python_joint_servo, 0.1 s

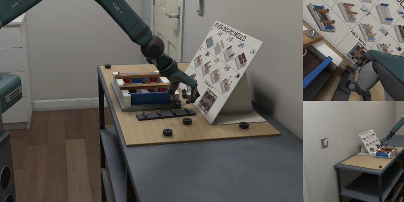R joints 73 44 94 5 0, 264 -608 909, 0 0 -100, 29 -96 0, 7, tips 18 31 106, 18 61 107, 7 45 65. Torso joints 655. Base. Camera -1094 -649 1405, 94 10 -34, 12 -99 2
arm.servo_j([1.271, 0.767, 1.645, 0.081, 0.001])
arm.gripper.move(0.007)
arm.move_thumb(0.018, 0.031, 0.106)
arm.move_index(0.018, 0.061, 0.107)
arm.move_middle(0.007, 0.045, 0.065)
torso.move(0.655)
base.move(0.000, 0.000, 0.000)

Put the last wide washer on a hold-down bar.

arm.servo_j([1.238, 0.657, 1.786, 0.051, 0.001])
arm.gripper.move(0.004)
arm.move_thumb(0.018, 0.032, 0.105)
arm.move_index(0.018, 0.058, 0.106)
